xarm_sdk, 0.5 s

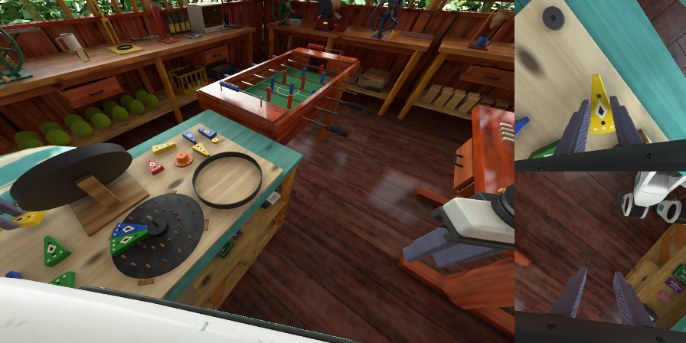R 299 -300 191, 0 0 -100, 0 100 0, 46. L 259 781 69, 0 0 -100, 86 51 0, 34. Base. Head 9 49. Camera 148 13 556, 65 11 -75, 16 -99 0
right.set_servo_cartesian([298.9, -300.1, 190.5, -180.0, -0.1, -180.0])
right.set_gripper_position(303)
left.set_servo_cartesian([259.2, 781.3, 68.6, 180.0, 0.0, 120.9])
left.set_gripper_position(223)
base.move(0.0, 0.0, 0.0)
head.move(9.4, 48.5)

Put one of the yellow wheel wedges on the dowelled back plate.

right.set_servo_cartesian([298.7, -300.1, 190.6, -180.0, 0.0, -180.0])
left.set_servo_cartesian([177.6, 748.1, 98.7, 180.0, 0.1, 119.2])
left.set_gripper_position(160)
base.move(-0.3, 0.0, 0.0)
